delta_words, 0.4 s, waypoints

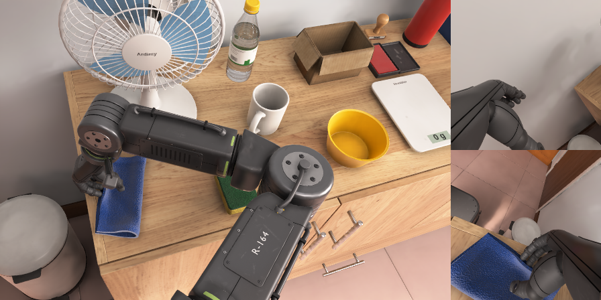R -142 696 341, 39 92 0, -92 39 1, 33, tips 13 16 104, 18 62 105, 3 61 105, -11 59 102, -24 62 92. L -361 375 419, 0 100 0, 33 0 -94, 81, tips 13 10 103, 18 -89 104, 3 -90 105, -11 -90 102, -24 -88 86. Camera 731, 10 84 54, 99 -12 0

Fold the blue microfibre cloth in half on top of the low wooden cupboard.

R right 21 up 59 tipleft 7 open 18t500491500i500509500m500509500r500511500l502509500 L right 0 tipaway 0
